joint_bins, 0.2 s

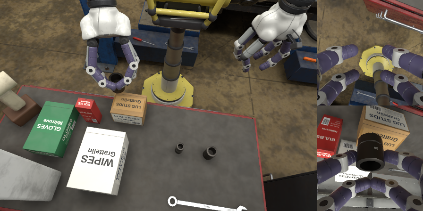R joints 136 44 -110 110 -82 68 140, 743 -237 202, 56 15 -81, -27 96 -1, 47, tips 30 -36 235, 29 37 234, -29 11 226, -29 -11 226. L joints 144 40 -117 105 -49 91 -19, 561 280 187, 0 0 -100, 25 -97 0, 47, tips 29 36 235, 29 -36 234, -29 -36 235, -29 35 234. Torso joints 571. Camera 1111 -78 748, -48 0 -88, -9 100 4

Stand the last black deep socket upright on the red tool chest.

123 114 132 121 131 121 124 40 128 128 128 128 128 128 128 128 128 128 128 128 128 128 128 127 128 129 128 59 128 128 128 128 128 128 128 128 128 128 128 128 126
